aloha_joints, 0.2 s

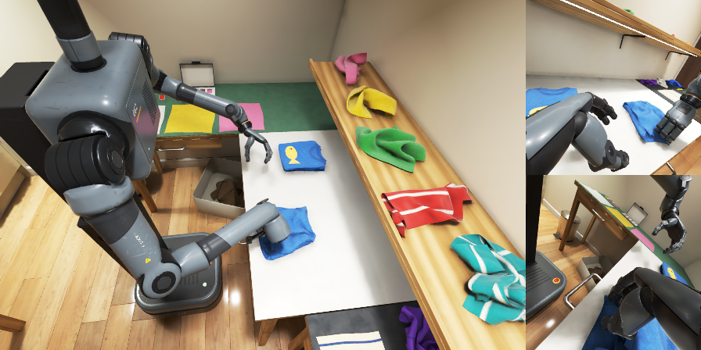R joints 9 27 -32 93 63 -71 -73, 430 -113 818, 1 0 -100, -13 99 0, 28, tips 17 25 124, 26 69 124, 6 69 125, -15 69 121. L joints -9 47 -21 112 84 -36 9, 448 157 931, -15 -75 -64, -98 19 0, 59, tips 16 -9 123, 27 -85 124, 6 -85 125, -16 -85 121. Torso joints 814. Base. Camera 328 -573 1721, 13 63 -77, 99 -14 5
[-0.159, 0.821, -0.364, 1.950, 1.458, -0.632, 0.157, 0.62, 0.016, -0.009, 0.123, 0.027, -0.085, 0.124, 0.006, -0.085, 0.125, -0.016, -0.085, 0.121, 0.154, 0.476, -0.561, 1.615, 1.099, -1.244, -1.268, 0.29, 0.017, 0.025, 0.124, 0.026, 0.069, 0.124, 0.006, 0.069, 0.125, -0.015, 0.069, 0.121, 0.814, 0.000, 0.000, 0.000]

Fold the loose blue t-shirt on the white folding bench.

[-0.157, 0.820, -0.365, 1.948, 1.458, -0.633, 0.158, 0.62, 0.017, -0.009, 0.123, 0.027, -0.085, 0.124, 0.006, -0.085, 0.125, -0.016, -0.085, 0.121, 0.156, 0.473, -0.564, 1.602, 1.099, -1.239, -1.274, 0.30, 0.016, 0.024, 0.124, 0.025, 0.069, 0.124, 0.006, 0.069, 0.125, -0.015, 0.069, 0.121, 0.814, 0.000, 0.000, 0.000]
